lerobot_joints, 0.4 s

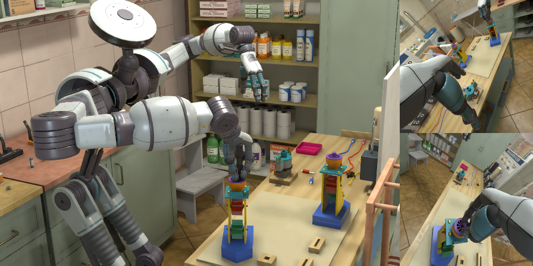R joints 132 68 -105 111 121 -60 -41, 621 -251 1114, 0 1 -100, 22 98 1, 7, tips 20 41 153, 30 73 154, 6 64 153. L joints 96 97 -53 132 110 -66 -7, 470 362 1195, 0 0 -100, -72 70 -1, 119, tips 22 14 152, 30 -130 154, 6 -130 154. Torso joints 473. Camera 1132 -1714 1784, -38 87 -33, 92 38 -4
{"right_j1.pos": 132.4, "right_j2.pos": 68.0, "right_j3.pos": -105.2, "right_j4.pos": 111.5, "right_j5.pos": 120.8, "right_j6.pos": -59.5, "right_j7.pos": -41.4, "right_grip.pos": 6, "right_thumb_x.pos": 20.2, "right_thumb_y.pos": 41.1, "right_thumb_z.pos": 152.7, "right_index_x.pos": 29.6, "right_index_y.pos": 73.1, "right_index_z.pos": 154.5, "right_middle_x.pos": 5.8, "right_middle_y.pos": 63.5, "right_middle_z.pos": 152.8, "left_j1.pos": 96.2, "left_j2.pos": 97.2, "left_j3.pos": -52.8, "left_j4.pos": 132.0, "left_j5.pos": 109.7, "left_j6.pos": -66.0, "left_j7.pos": -7.5, "left_grip.pos": 100, "left_thumb_x.pos": 21.5, "left_thumb_y.pos": 13.6, "left_thumb_z.pos": 151.9, "left_index_x.pos": 29.9, "left_index_y.pos": -129.6, "left_index_z.pos": 153.6, "left_middle_x.pos": 5.8, "left_middle_y.pos": -130.2, "left_middle_z.pos": 154.5, "t1.pos": 472.7}

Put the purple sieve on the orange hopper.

{"right_j1.pos": 134.0, "right_j2.pos": 67.9, "right_j3.pos": -104.4, "right_j4.pos": 111.1, "right_j5.pos": 121.8, "right_j6.pos": -61.3, "right_j7.pos": -40.7, "right_grip.pos": 35, "right_thumb_x.pos": 21.2, "right_thumb_y.pos": 23.4, "right_thumb_z.pos": 152.7, "right_index_x.pos": 29.6, "right_index_y.pos": 90.2, "right_index_z.pos": 154.4, "right_middle_x.pos": 5.8, "right_middle_y.pos": 87.9, "right_middle_z.pos": 154.2, "left_j1.pos": 96.3, "left_j2.pos": 97.2, "left_j3.pos": -52.7, "left_j4.pos": 132.0, "left_j5.pos": 109.8, "left_j6.pos": -66.1, "left_j7.pos": -7.5, "left_grip.pos": 100, "left_thumb_x.pos": 21.5, "left_thumb_y.pos": 13.6, "left_thumb_z.pos": 151.9, "left_index_x.pos": 29.9, "left_index_y.pos": -129.6, "left_index_z.pos": 153.6, "left_middle_x.pos": 5.8, "left_middle_y.pos": -130.2, "left_middle_z.pos": 154.5, "t1.pos": 472.0}
